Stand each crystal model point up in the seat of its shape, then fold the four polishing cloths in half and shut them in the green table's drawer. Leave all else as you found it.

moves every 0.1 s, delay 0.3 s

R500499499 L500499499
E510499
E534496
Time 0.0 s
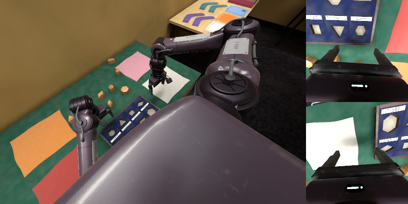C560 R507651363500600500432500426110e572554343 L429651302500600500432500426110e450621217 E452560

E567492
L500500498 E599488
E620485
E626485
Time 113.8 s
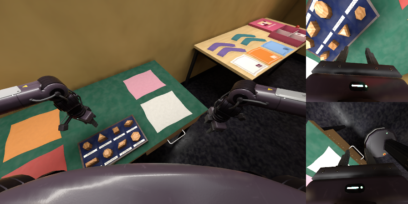C554 R575645309500600500493500400045e625546268 L413645315500600500405500530052e372547259 E500554

B492504474
B495503480
B497502487
hold
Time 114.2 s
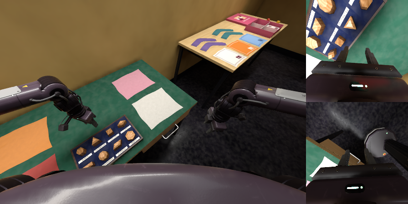C554 R575645309500600500493500400045e625546267 L413645315500600500405500530052e372547260 E500554

hold
hold
hold
hold
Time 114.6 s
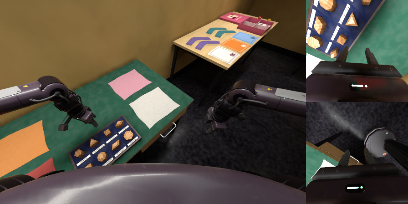C554 R575645309500600500493500400045e625546265 L413645315500600500405500530052e372547261 E500554

R497503499502498501500
R494508500504496502500
R491514500507493502500e503511495
R488518501510490503497e504515490
R485520501512489504500
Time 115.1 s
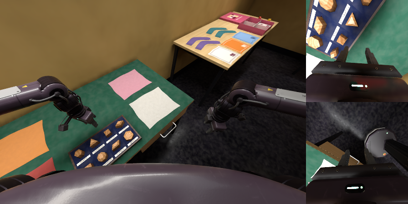C554 R575646309499600501494501400045e626546265 L413645315500600500405500530052e372547261 E500554

R484520501512489505500
R483521501512489505500
R483522501513488504500
R483521501513488504500e501513492
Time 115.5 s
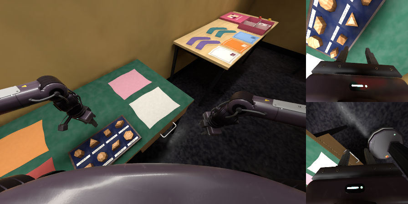C554 R569653310494599514507514401045e627551261 L413644315500600500405500530052e372547261 E500554

R483520501513488505500e501515491
R484521501513488505500e500513496
R484521501513488505496e498515500
R483520501513488505500e496517504
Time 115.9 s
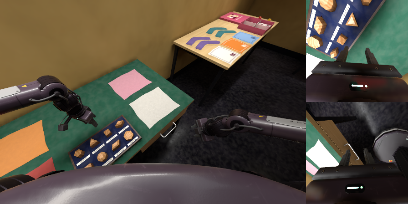C554 R562663311484594529523533408042e628556258 L413644315500600500405500530052e372547261 E500554

R483520501513488505495e494520507
R482521500513488505500e493521510
R482521500512489504500e490524512
R482521502512489504500e489525511
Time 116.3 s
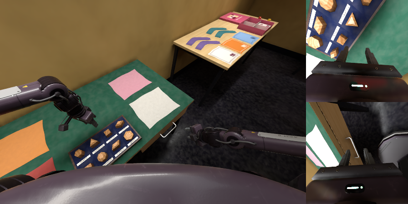C554 R554673312471586542536551421042e627563258 L413645315500600500405500530052e372547261 E500554

R481522504511490504500e487527511
R481524508508493503500
R482523513505496502500
R486519512
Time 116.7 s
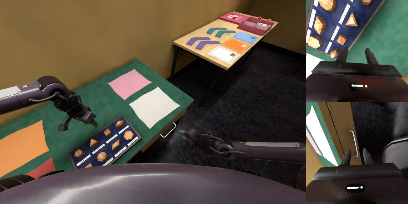C554 R547683313458575551544566439037e623573262 L413645315500600500405500530052e372547261 E500554

R490513509
R495507504
hold
hold
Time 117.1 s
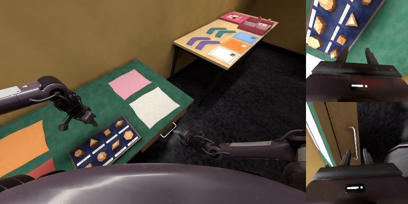C554 R539693318452570554546572448037e616584268 L413645315500600500405500530052e372547261 E500554

hold
R499502501
R496505504500499500496
R493508507
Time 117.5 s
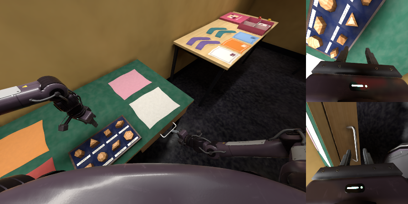C554 R538694319452570554546572448037e615585269 L413645315500600500405500530052e372547261 E500554

R491511510500500500495
R490513510
R491513510
R493509507500500500497
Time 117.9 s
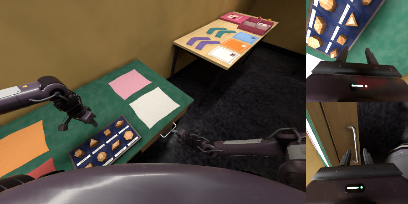C554 R536697321452570553547572448037e612587271 L413645315500600500405500530052e372547261 E500554

R496506504
R498503502
hold
R500499499
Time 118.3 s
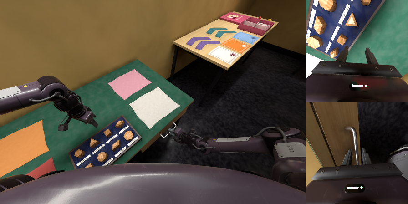C554 R532702325452570553547572448029e607592273 L413645315500600500405500530052e372547261 E500554

hold
R501499499500500500471
hold
hold
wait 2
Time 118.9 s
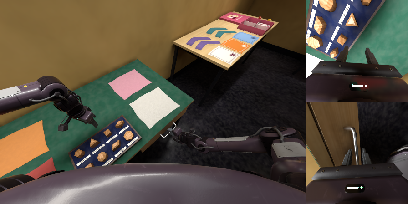C554 R532703326452570553547572448029e606593274 L413645315500600500405500530052e372547261 E500554

hold
R501501498500500500500
hold
hold
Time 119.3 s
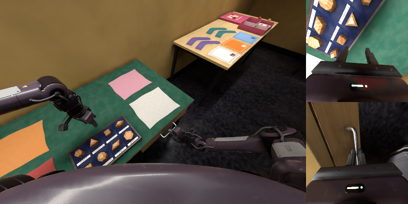C554 R531703326452570553547572448010e606593274 L413645315500600500405500530052e372547261 E500554

hold
R503501496
R505501494
R506501492
R506501492
R506501492
R505501493
hold
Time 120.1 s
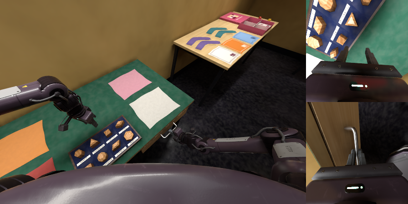C554 R533703325452570553547572449010e607592273 L413645315500600500405500530052e372547261 E500554

hold
hold
R503501495
R506501492
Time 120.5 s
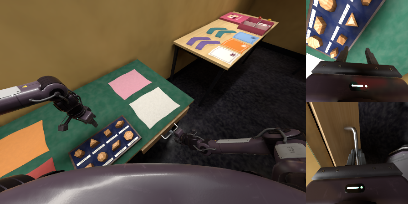C554 R534703324452570553547572449010e608592272 L413645315500600500405500530052e372547261 E500554

R510501488
R514501483
R518501479
R519501478
R519501478
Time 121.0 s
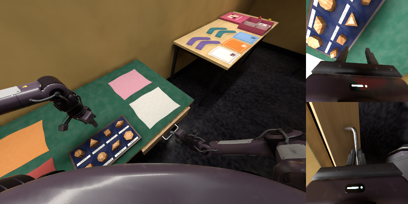C554 R535703322452569553547572449010e609592271 L413645315500600500405500530052e372547260 E500554

R519501478
R519501477
R519501477
R519501477
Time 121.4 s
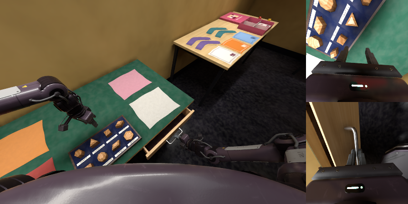C554 R543703314452569553547572449010e613590266 L413645315500600500405500530052e372547261 E500554

R519501477
R519501477
R519501477
R519501477
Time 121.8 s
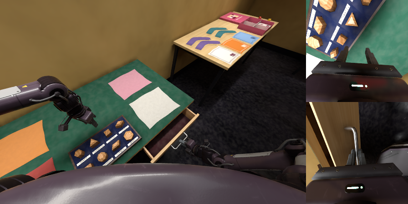C554 R550703305452569553547572449010e617587261 L413645315500600500405500530052e372547261 E500554

R519501477
R518501478
R517501479
R515501481
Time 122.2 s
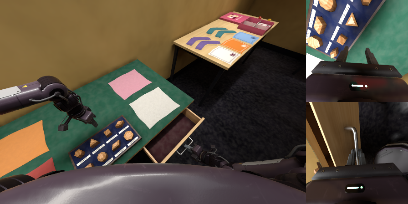C554 R558703296452569554547572449010e620585257 L413645315500600500405500530052e372547261 E500554

R511500485
R507500490
hold
hold
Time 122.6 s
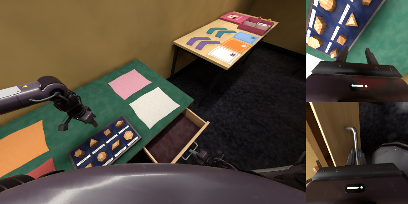C554 R565703289451569554547572449010e622583253 L413645315500600500405500530052e372547261 E500554

hold
R501500496
R503500494
R504500492
R505500492
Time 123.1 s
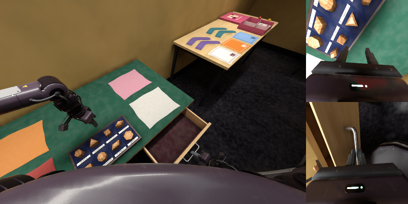C554 R567703287452569554547572449010e622583252 L413645315500600500405500530052e372547261 E500554

R505500492
R505500492e502499493
R505500492e502499492
R505500492
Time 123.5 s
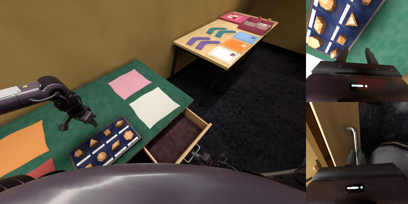C554 R568703286452569553547572449010e622583252 L413645315500600500405500530052e372547261 E500554

R504500492
R504500493
R504500492
R505500492
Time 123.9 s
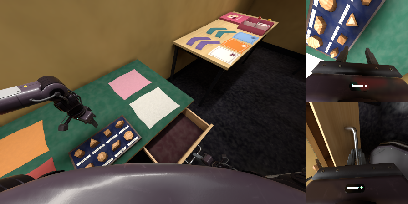C554 R570703284452569553547572449010e623582249 L413645315500600500405500530052e372547261 E500554

R505500492
R505500492
R505500492
R505500492
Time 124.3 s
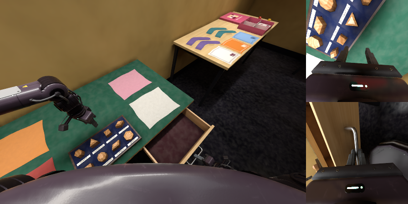C554 R571703282452569553547572449010e623582249 L413645315500600500405500530052e372547261 E500554

R504500492
R504500492
R505500492
R505500492
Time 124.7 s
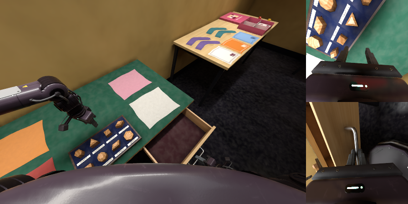C554 R573703280452569554547572449010e623582248 L413645315500600500405500530052e372547261 E500554

R505500492
R505500492
R505500492
R504500492
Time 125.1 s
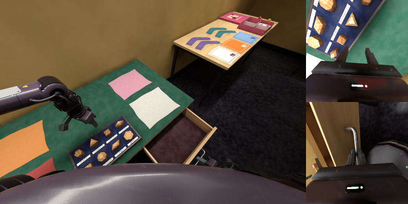C554 R574703278452569554547572449010e624582247 L413645315500600500405500530052e372547261 E500554

R504500492
R505500492
R505500492
R505500492
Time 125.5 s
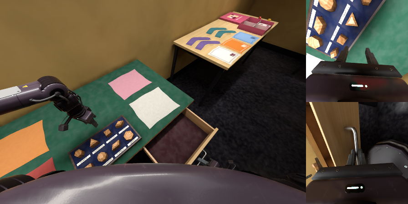C554 R576703277452569554547572449010e624581247 L413645315500600500405500530052e372547261 E500554

R504500492
R504500492
R504500492
R505500492
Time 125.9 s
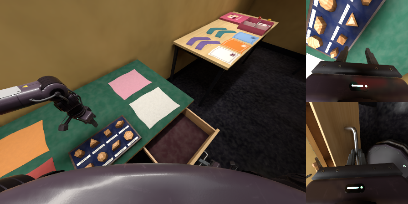C554 R578703275452569554547572449010e624581246 L413645315500600500405500530052e372547261 E500554

R505500492
R505500492
R504500492
R504500492
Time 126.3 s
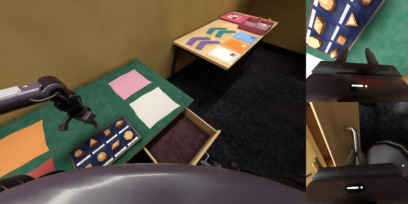C554 R579703273452569554547572449010e624581245 L413645315500600500405500530052e372547261 E500554

R504500492
R505500491
R505500491
R504500492
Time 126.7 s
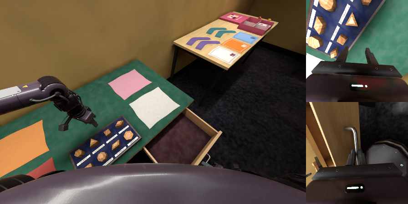C554 R581703271452569554547572449010e624581245 L413645315500600500405500530052e372547261 E500554

R503500493
hold
hold
hold
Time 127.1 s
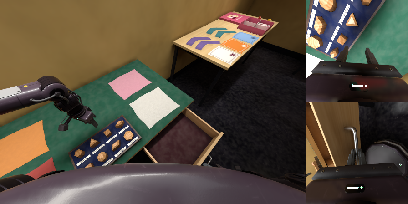C554 R583703269452569554547572449010e624581244 L413645315500600500405500530052e372547261 E500554

R500500499500500500500
hold
hold
hold
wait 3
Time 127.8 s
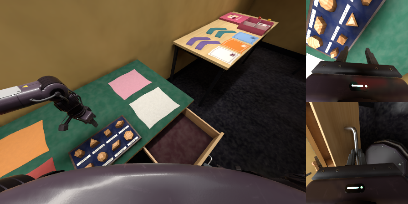C554 R583703269452569554547572449010e624581244 L413645315500600500405500530052e372547261 E500554

hold
R500500499500500500518
hold
hold
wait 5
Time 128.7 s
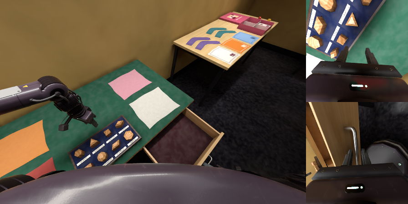C554 R583703269452569553547572449028e624581244 L413645315500600500405500530052e372547261 E500554

R500499500
hold
hold
R499500500
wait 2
R501499499 L500499499
R503495495 L500496499
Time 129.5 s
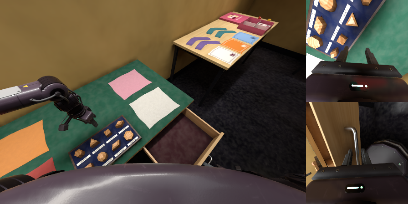C554 R583703269452569553547572449028e624581244 L413645315500600500405500530052e372547261 E500554

R506491490 L501492500500500500507
R510486486 L504488500500501500500
R512480485500500500500 L509485502500502500500
R511474486 L515486504500504500500
R509470490500500500506 L520489506500506500500
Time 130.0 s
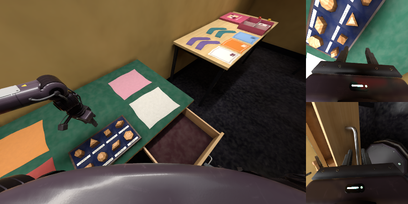C554 R584701267452569553547572449028e625579243 L413643315500600500405500530052e372546261 E500554

R504463496 L525492508500507500500
R499457501500500500510 L529495510500507500500
R496454505 L531497510500508500500e517490530
R495454509500500500513 L531497510500509499500
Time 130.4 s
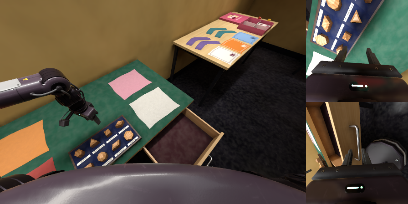C554 R589690262452570553547572448028e629568240 L419637318500600500407500536059e374544266 E500554

R494459515498501499500 L531497510500508499500
R493466522497502498500 L531497510500508500500
R493475531495502497500 L531498510501508500500
R493482539493503497504 L532497511501508499500
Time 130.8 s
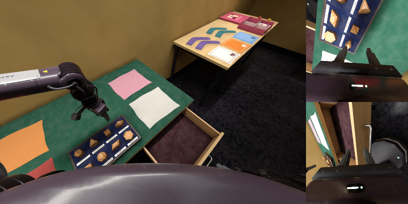C554 R588670264453570553547571448041e630546233 L433635322500600500412500547059e380540278 E500554

R493485543492504496500 L532497510500508500500e524495524
R493486544492504495500e500500495 L531497510500509500500e527494523
R493487544491504495500e502509499 L531497510500509500500e526496521
R492487544491504495504 L531497510500508499500e527498519
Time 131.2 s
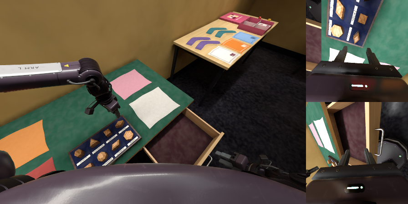C554 R585659278458576549548565441045e628532227 L447634327500600500418500557059e390539289 E500554

R493487543492504494500 L531497510500508499500e528498518
R493486543492504494500 L531497510501508500500
R493486544491504495500 L531498510500508500500
R493486544491504495503 L531497510500508500500
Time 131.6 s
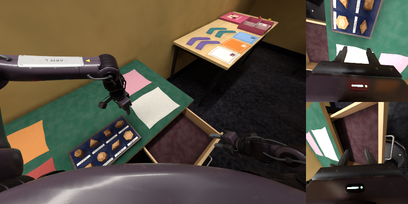C554 R582653298467585541548553430049e628535227 L461634332500600499427500568059e402537299 E500554

R493486544492505494500 L531496510501509499500
R492486543492504494500 L530497510500509499500
R492486542491504495500 L530497510500508500500e535499510
R492486543491504495504 L531497510501508500500e535497508
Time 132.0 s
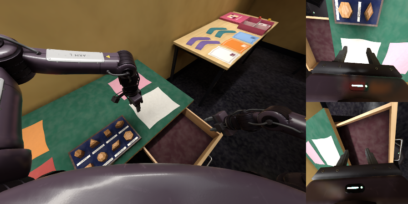C554 R580647318476592531547539421052e630550238 L475633337499600499436500576059e415537306 E500554

R492487542491504494500e473518563 L531497510501508500500
R491487542491504494500e469500564 L531497509500508499500
R491486543492504494500e465485562 L530497509500508499500
R491486542492504494504e460474559 L528497509500508500500
